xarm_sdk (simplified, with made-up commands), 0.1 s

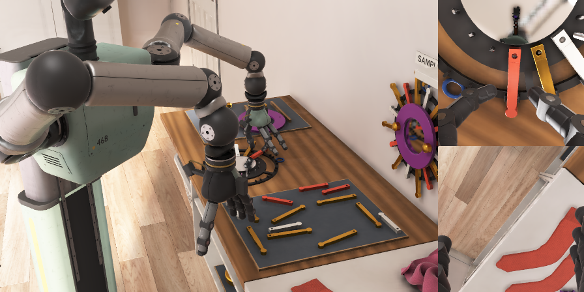R 479 -74 269, 0 0 -100, 0 100 0, 126, tips 0 -75 145, 23 74 147, 0 74 147, -23 74 147. L 107 701 44, 3 0 -100, -99 16 -3, 33, tips 0 28 145, 23 -98 133, 0 -23 146, -23 -102 129. Base. Camera 1048 -889 939, -52 74 -43, 83 56 -4
right.set_servo_cartesian([479.2, -73.8, 268.9, -179.8, -0.1, 180.0])
right.set_gripper_position(850)
right.move_thumb(0.0, -75.3, 145.1)
right.move_index(23.0, 73.6, 146.7)
right.move_middle(0.0, 73.6, 146.7)
right.move_ring(-23.0, 73.6, 146.7)
left.set_servo_cartesian([106.6, 701.3, 44.1, -178.0, 0.2, -99.0])
left.set_gripper_position(220)
left.move_thumb(0.0, 27.5, 145.5)
left.move_index(23.0, -98.4, 132.9)
left.move_middle(0.0, -22.8, 146.2)
left.move_ring(-23.0, -102.2, 129.0)
base.move(0.0, 0.0, 0.0)

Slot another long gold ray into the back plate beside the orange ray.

right.set_servo_cartesian([479.3, -74.2, 268.7, -179.9, -0.1, 180.0])
left.set_servo_cartesian([125.8, 688.0, 62.1, -178.3, 0.5, -108.5])
left.set_gripper_position(202)
left.move_thumb(0.0, 24.7, 145.2)
left.move_index(23.0, -100.4, 130.9)
left.move_middle(0.0, -23.4, 146.0)
left.move_ring(-23.0, -102.3, 128.9)
